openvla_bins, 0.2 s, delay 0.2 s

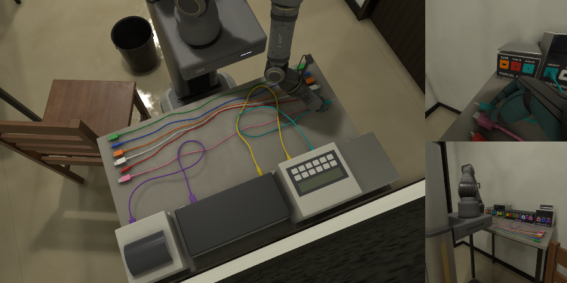R 356 -122 1032, 66 1 75, 37 86 -34, 2, tips 13 29 104, 13 50 105, 6 37 57. Base. Camera 974, -5 -35 -94

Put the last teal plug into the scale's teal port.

128 128 128 128 128 128 1 128 128 128 128 128 128 128 128 128 128 128 128
